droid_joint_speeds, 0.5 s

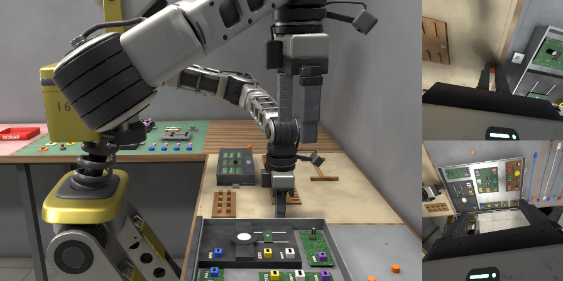R joints 141 81 -111 109 -72 115 -150, 330 -399 315, 0 0 -100, 0 -100 0, 110. L joints 76 -3 -97 79 77 -81 76, 386 -90 14, 0 0 -100, -13 -99 0, 13. Torso joints 375. Base. Camera 177 -937 449, 6 96 -27, 100 -7 -3

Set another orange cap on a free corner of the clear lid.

[0.00, 0.00, 0.00, 0.00, 0.00, 0.00, 0.00, 0.00, 0.12, 0.02, 0.12, 0.10, 0.09, -0.14, 0.04, 1.00, 0.000, 0.000, 0.000, 0.000]
